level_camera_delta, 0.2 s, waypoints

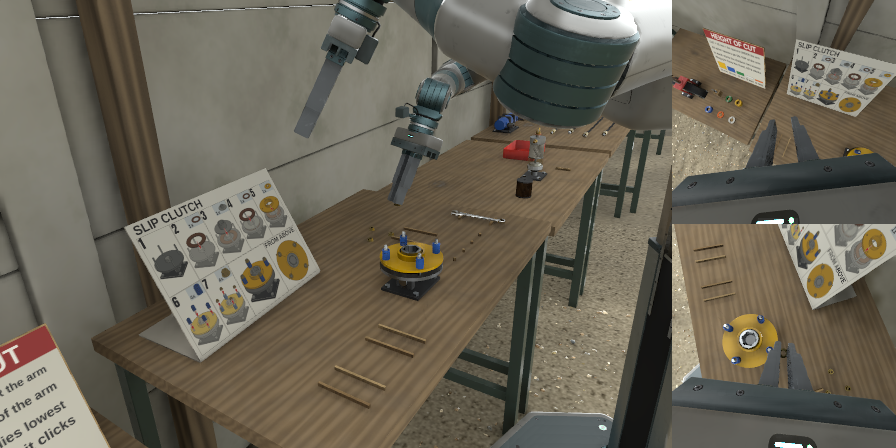R 125 433 1168, -37 90 -21, -50 -1 86, 12. L -55 161 778, -48 88 3, 7 0 100, 28. Base. Camera 628, -2 39 92, 100 5 0

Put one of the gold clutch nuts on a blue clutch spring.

R519522491499499500488 L500500500 B500500500
